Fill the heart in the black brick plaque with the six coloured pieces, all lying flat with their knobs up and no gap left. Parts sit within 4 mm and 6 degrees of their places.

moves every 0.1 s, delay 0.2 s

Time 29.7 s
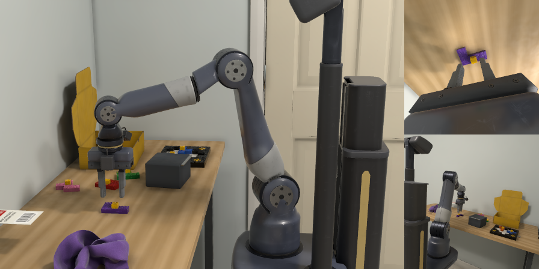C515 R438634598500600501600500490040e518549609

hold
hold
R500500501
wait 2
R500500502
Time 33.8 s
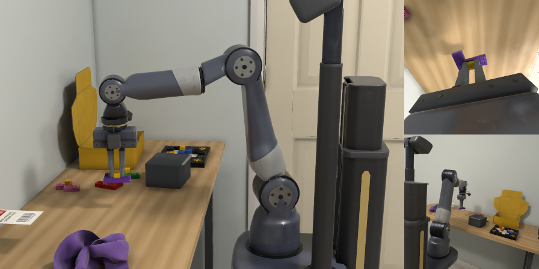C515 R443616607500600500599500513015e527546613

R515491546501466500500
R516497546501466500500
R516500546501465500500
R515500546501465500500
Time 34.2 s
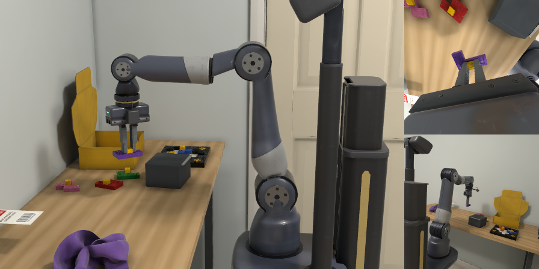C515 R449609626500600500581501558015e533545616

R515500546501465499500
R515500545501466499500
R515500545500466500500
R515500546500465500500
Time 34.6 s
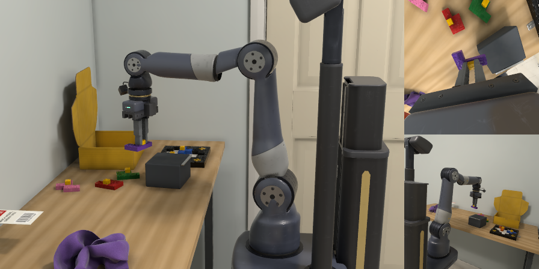C515 R456609645500600500541500591015e535545619

R515500546501465500500
R515500545501465500500
R516499546501465500500
R516500546501466500500
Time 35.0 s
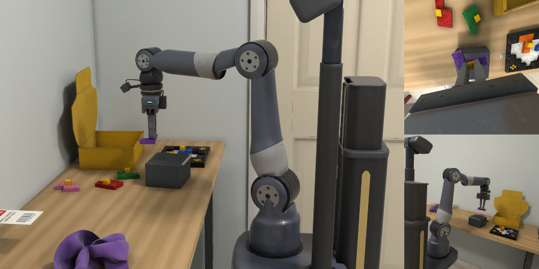C515 R462609665500600499491501600015e534545623

R515500545501466500500
R515501545501465500500
R515503545501465500500
R515508545501466500500
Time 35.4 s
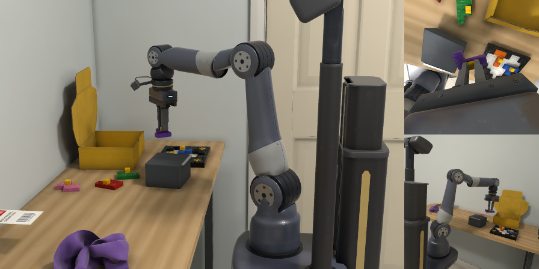C515 R469609685500600500443500582015e531547630

R515517544501466500500
R515526543501467500500
R513533538500471500500
R510535530500477500500
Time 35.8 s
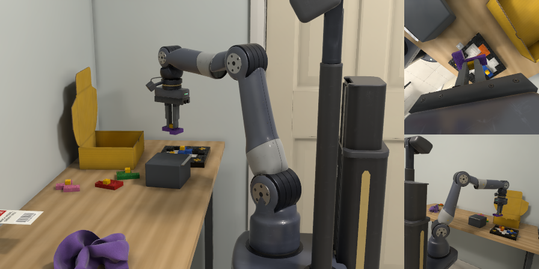C515 R476614704500600500410500543015e528550640

R506532520501485500500
R503525510501492500500
R502515503
R501507500
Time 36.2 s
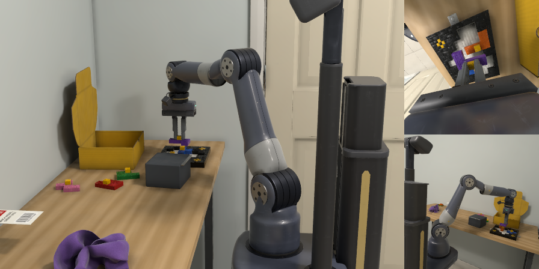C515 R479629716500600499401500515015e526553648

R500502499
hold
hold
hold
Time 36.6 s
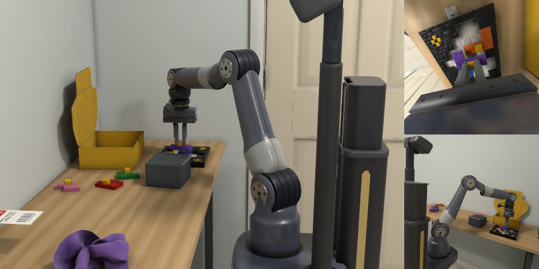C515 R480632716500600500401500514015e525554648

hold
hold
R500499499
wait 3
R500501499500499500500
R501502499501499499500
R501504499
R501504499
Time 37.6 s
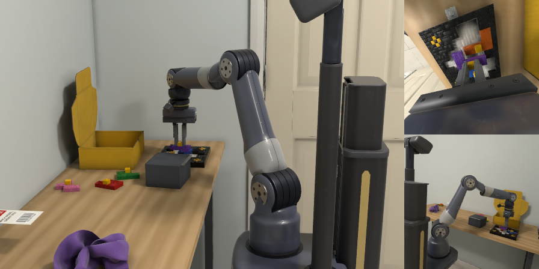C515 R480632716500600500401500513015e525554648

R501504499
R500504500
R500505500
R500504500
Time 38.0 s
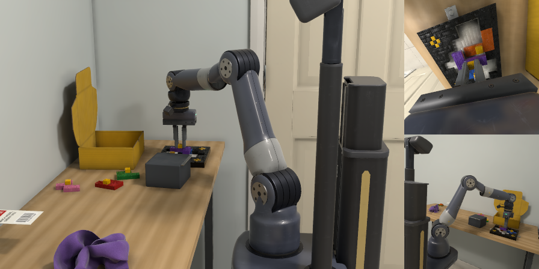C515 R480634716501600501401501513015e525554648

R501504500
R500504500
R500504499
R500504499
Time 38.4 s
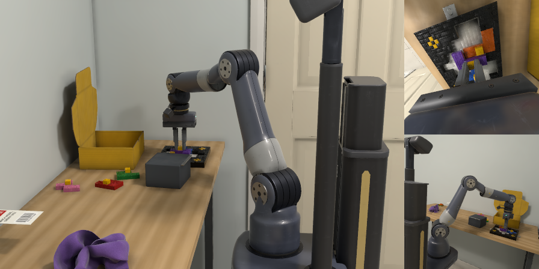C515 R480636716501600500401501513015e525554649

R500504499
R499504500
R499503500
hold
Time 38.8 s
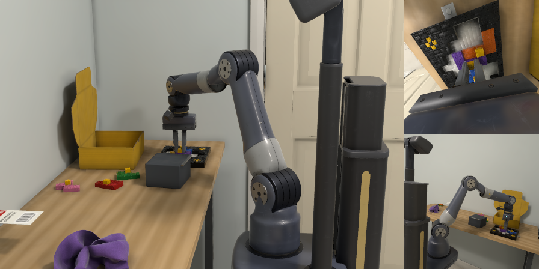C515 R480638716501600500401501513015e524554649

hold
hold
R500500500500500500510
R500500500500500500509
hold
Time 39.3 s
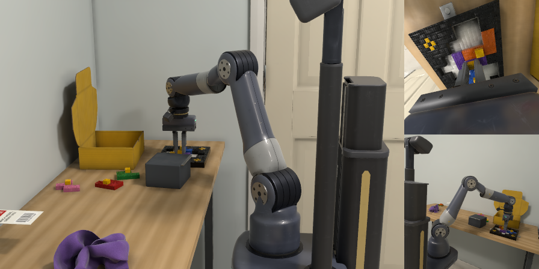C515 R479639716501600500401501513015e524554649

hold
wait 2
R501496499500500500516
R500491499
R500479499
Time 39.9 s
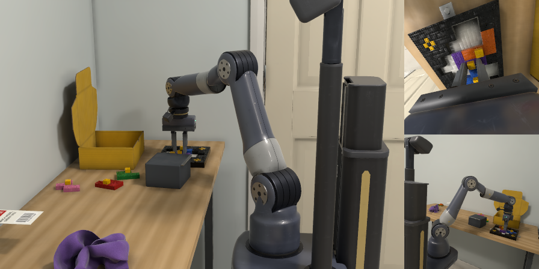C515 R479639716501600500401501513024e524554649

R499468497
R493457490500501501500
R486453481500502500500
R478458470500504500500
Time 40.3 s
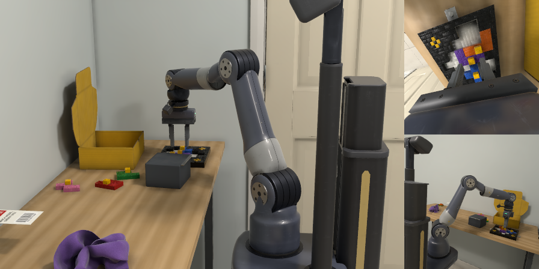C515 R479628715501600501401501513040e526553646

R471469461500505500500
R468483457499506500500
R467493456499506500500
R467498456499506500500
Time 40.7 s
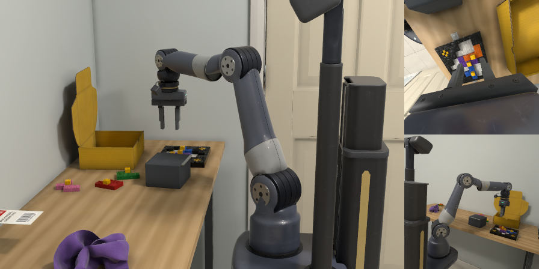C515 R468612701501600501402500519040e525550638

R466500455500506501500
R466502455500506501500
R466504455499507500500
R466513456499507500500
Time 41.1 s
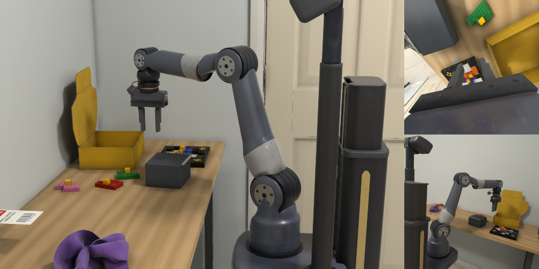C515 R453612682500600501404500528040e521550632

R466522456499506501500
R467531455500506501500
R468535457500506501500
R472533463499505501500
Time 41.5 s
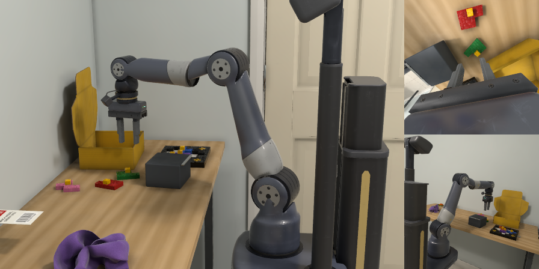C515 R438619663500600500407500538040e513552628

R477528470499504500500
R486517481
R493508491500501501500
R498502497
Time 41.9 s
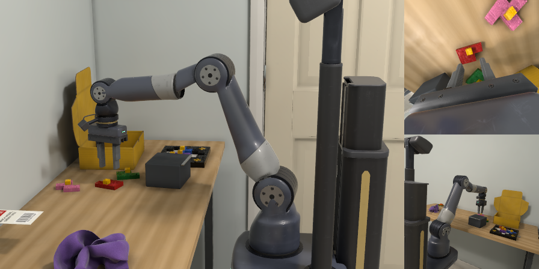C515 R426632648501600500410501544040e505556625

hold
hold
hold
hold
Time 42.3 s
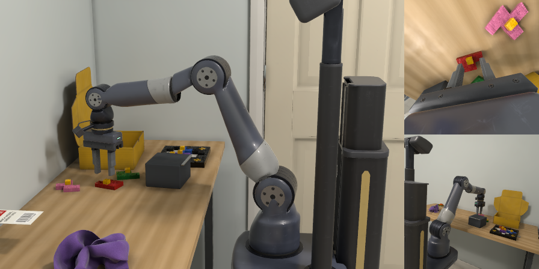C515 R425634646500600500411500545040e505556625

hold
R501499501
hold
R501499501
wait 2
R502503499
R503508498500500500490
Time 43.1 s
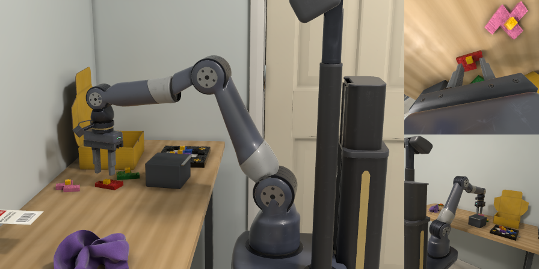C515 R425634646500600500411500545040e505556625

R503512498
R503513499500500500490
R502511500
R501506500
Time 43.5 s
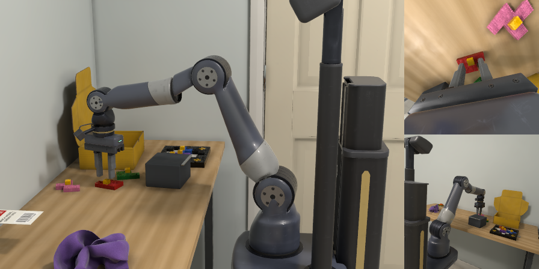C515 R426638646500600500411500545027e505556625

R501503500
hold
hold
R500499500500500500473
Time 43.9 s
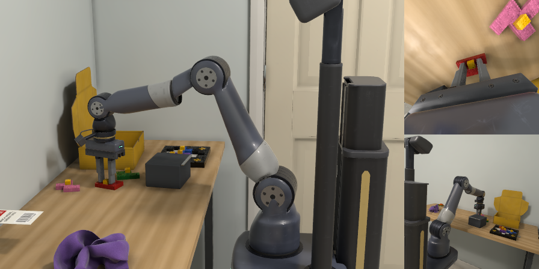C515 R426640646500600500411500545027e504556625

hold
hold
hold
hold
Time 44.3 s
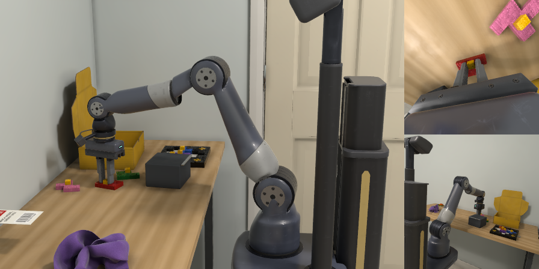C515 R426640646500600500411500545015e504556625

hold
R501496501
R501490501
R502476501500501500500
R503463502500503500500
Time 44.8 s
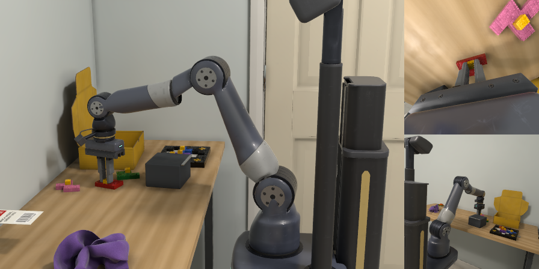C515 R426638646500600500411500545015e504556625

R507451507500510500500
R513447513500518500500
R519453520500527500500
R523463525500534500500
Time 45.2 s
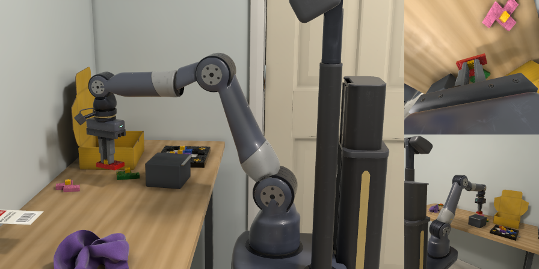C515 R429619649500600500418500558015e510553625

R524478528500537500500
R525490529500538500500
R525497529500539500500
R525499528500539500500
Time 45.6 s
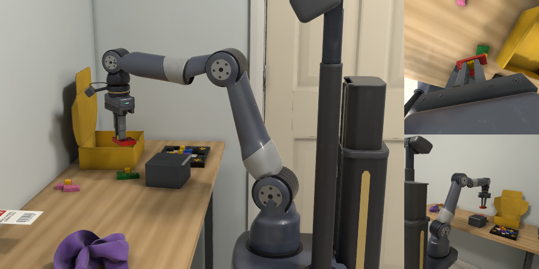C515 R439609660500600500460500591015e517550627

R525500528500539500500
R525500528500538500500
R525500528500538500500
R524500528500539500500
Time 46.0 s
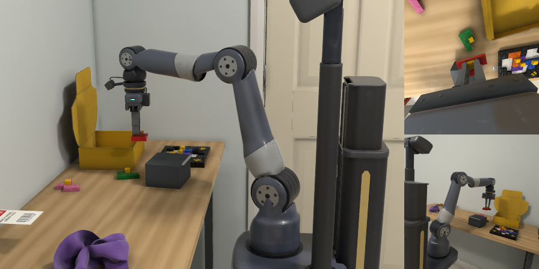C515 R450608672500600500517500598015e523549629

R524499528500539500500
R525499528500538500500
R525500528500538499500
R525503528500538499500
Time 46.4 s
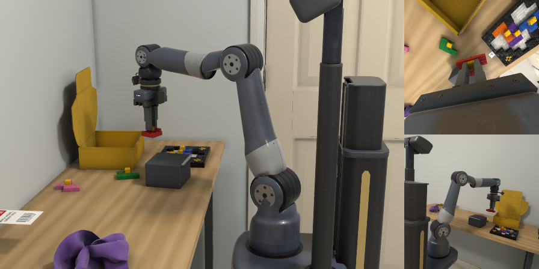C515 R461608685499600500569500572015e526548632

R524510528500538500500
R524519528500538500500
R522531526500535500500
R520538523501531500500
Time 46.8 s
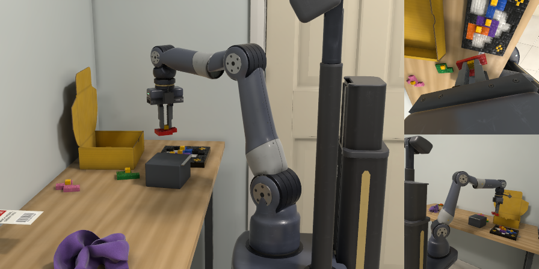C515 R471613697500600499597500523015e528548635

R514537515501522500500
R508532508500513500500
R503520503500505500500
R501510501
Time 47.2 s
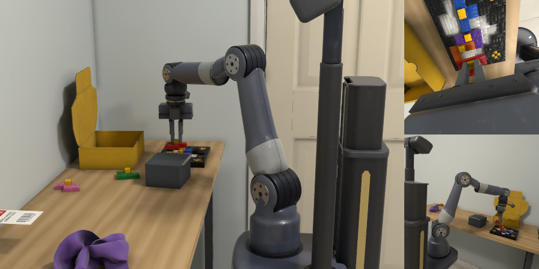C515 R478629704500600500599500488015e528550640

hold
hold
hold
hold
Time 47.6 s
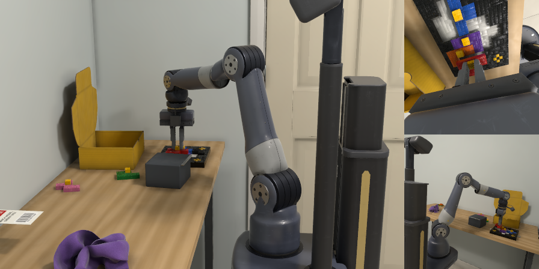C515 R478631704500600500599500487015e528550640

hold
R500500499
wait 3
R500500500
R501502500500501500500
R501504500
R501505500
R501505500
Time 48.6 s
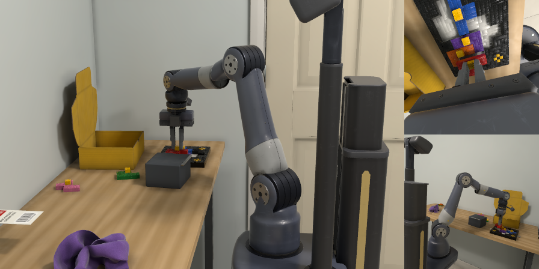C515 R478632704500600500599500487015e528550640

R501504500
R500504500
R500504500
R500504499
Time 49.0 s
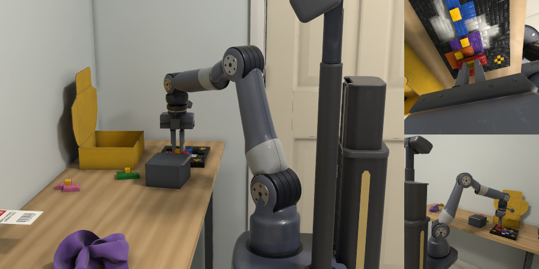C515 R478634704500600500599500487015e527550641

R501504499
R500505499
R500505500
R500504500
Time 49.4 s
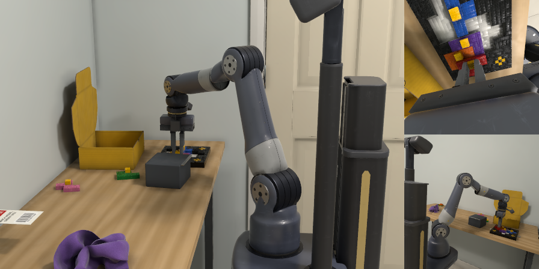C515 R478636704500600500599500487015e527550641

R500504500
R500503500
hold
R500500499
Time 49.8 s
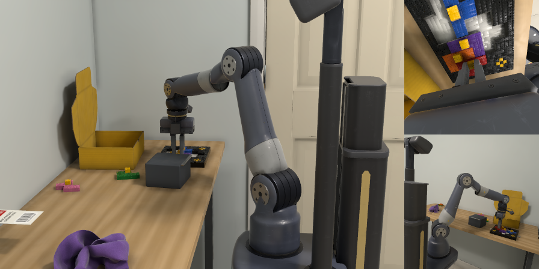C515 R478638704500600500599500487015e527551642

hold
hold
R500500500500500500510
R500500500500500500509
hold
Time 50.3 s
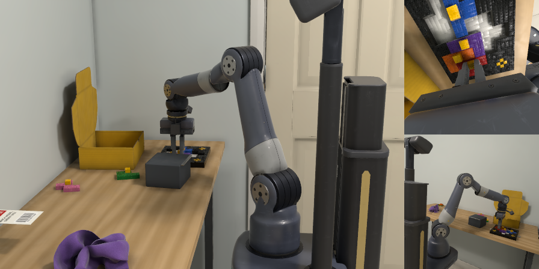C515 R478639704500600500599500487015e527551642

hold
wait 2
R501496499500500500516
R501490499
R499476499
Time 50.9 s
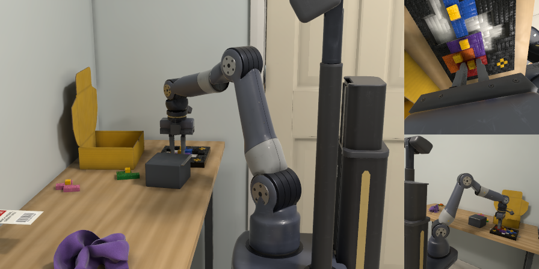C515 R478638704500600500599500487025e527551642

R496462497
R487453489500497500500
R477451480500494500500
R466461470500492500500
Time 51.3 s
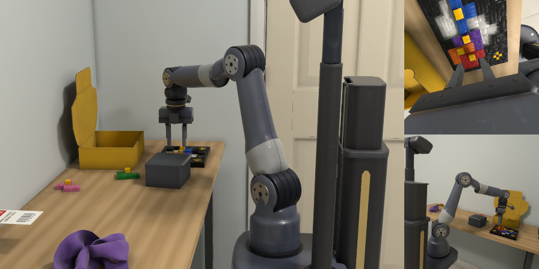C515 R475624702500600500599500489040e528549638

R459474464500491500500
R455488461499490500500
R454497461499490500500
R456503463500490500500
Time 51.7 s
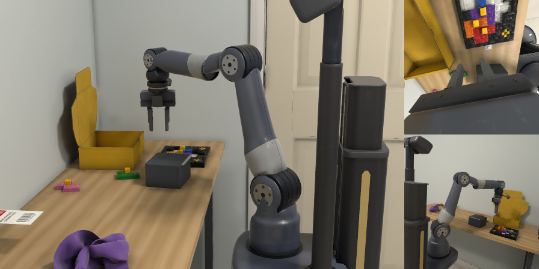C515 R458611688500600500600500502040e523550634

R460509466500491501500
R471521475499493501500
R482534484499496500500
R491541493500498500500
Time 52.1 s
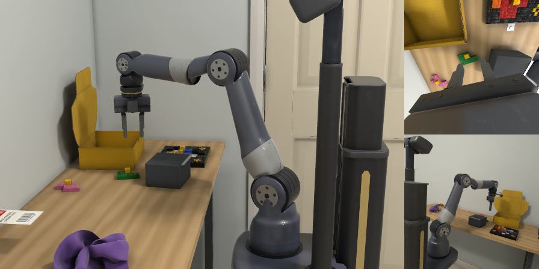C515 R441616674500600500599500515040e515552633

R497540498
R501528500500500501500
R501514500
R501505500
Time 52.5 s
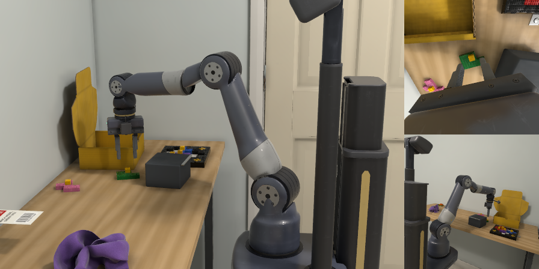C515 R439632672500600500599500517040e511554633

hold
hold
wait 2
R500503500
R500508500500500500490
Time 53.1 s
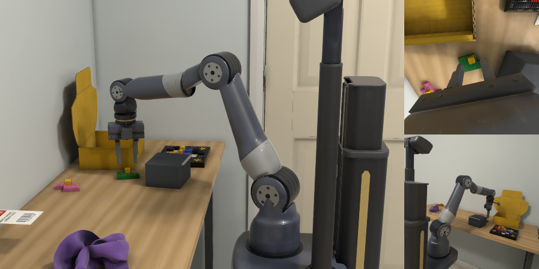C515 R439633672500600500599500517040e511554633

R500512500
R500514500500500500493
R500511500
R501507500
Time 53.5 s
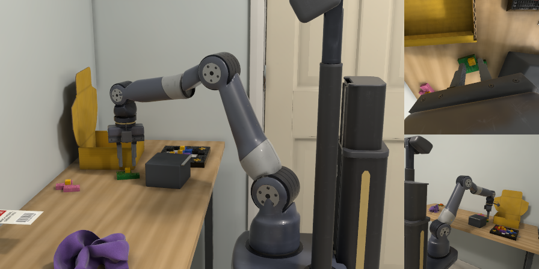C515 R439637672500600500599500517027e510555634

hold
hold
R500499500500500500473
hold
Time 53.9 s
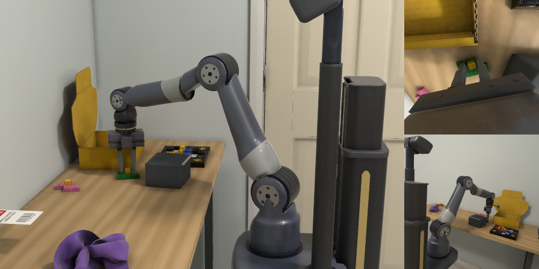C515 R439640672500600500599500517027e510555634

R501500499
hold
hold
hold
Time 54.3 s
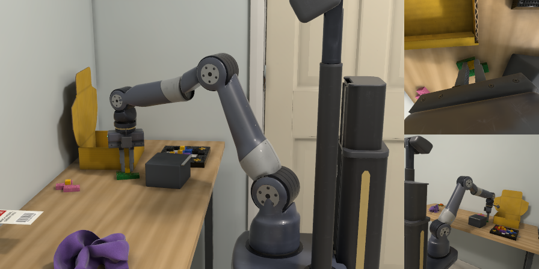C515 R439640672500600500599500517015e509555634

R500496500
R500491500
R501478500
R501464501
R503451505500497500500
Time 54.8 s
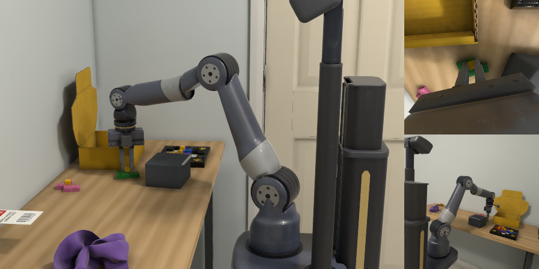C515 R439638672500600500599500517015e511554634

R507446511500493500500
R513452523500485500500
R520463536500478500500
R525477547500472500500
